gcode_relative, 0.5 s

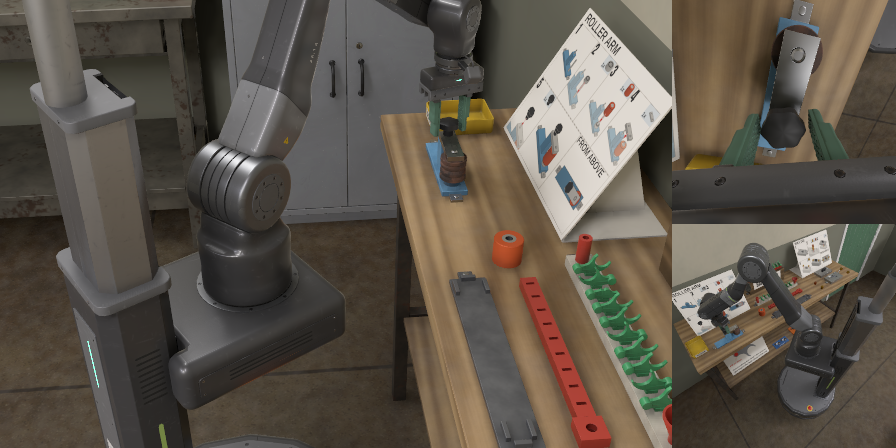R 572 89 100, -1 0 -100, -97 24 1, 47. Base. Camera -466 -988 888, 48 67 -56, 81 -59 -2

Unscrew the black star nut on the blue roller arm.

G91 G1 X0.0 Y-0.7 Z-0.2 A0.0 B-0.2 C-27.5 S7.4
